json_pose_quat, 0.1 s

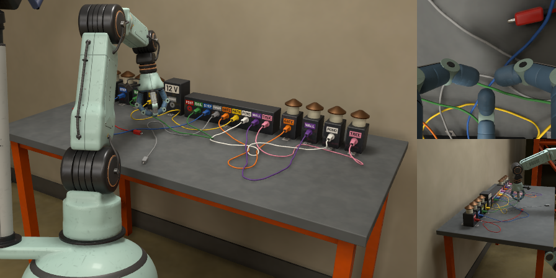R 446 -111 67, -15 -13 -98, 96 21 -17, 17, tips 0 -17 133, 15 9 133, -14 8 133. Base. Camera -1051 -278 582, 93 -1 -37, -1 -100 2
{"arm": {"position": [0.446, -0.111, 0.067], "rotation": [0.016, -0.621, -0.778, 0.098], "gripper": 0.017, "thumb": [0.000, -0.017, 0.133], "index": [0.015, 0.009, 0.133], "middle": [-0.014, 0.008, 0.133]}, "base": [0.000, 0.000, 0.000]}

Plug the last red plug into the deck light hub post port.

{"arm": {"position": [0.449, -0.086, 0.065], "rotation": [0.029, -0.505, -0.850, 0.146], "thumb": [0.000, -0.017, 0.132], "middle": [-0.015, 0.008, 0.133]}}
